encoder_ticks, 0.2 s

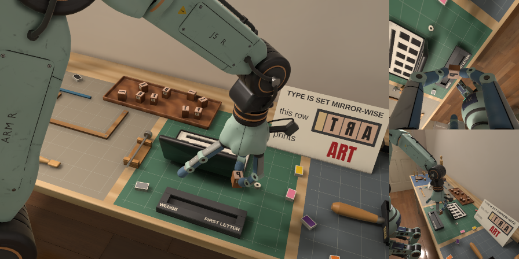R joints 33 8 111 9 52 133, 347 -222 138, 1 1 -100, -99 -16 -1, 85, tips 0 -20 146, 15 11 146, -98 56 127. Torso joints 145. Base. Camera -178 -365 694, 69 32 -64, 48 -88 7
2425,2139,3312,2147,2634,3558,85,0,-20,146,15,11,146,-98,56,127,145,0,0,2048

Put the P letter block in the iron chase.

2437,2172,3346,2151,2569,3707,71,0,-13,143,8,1,141,-98,56,126,146,0,0,2048
